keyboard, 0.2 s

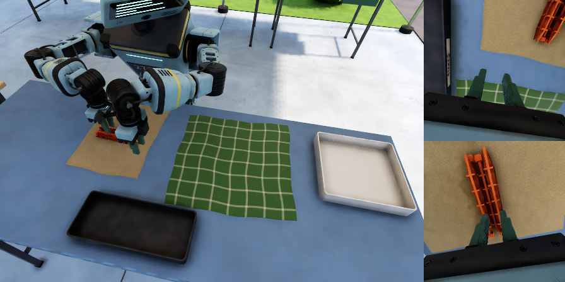R -382 687 647, 0 100 0, -23 0 -97, 22. L -223 614 495, -1 100 0, 21 0 98, 32. Base. Camera 750, 2 76 65, 100 -3 0

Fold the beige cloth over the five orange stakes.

R> a40 r9 s34 L> a20 f16 s5
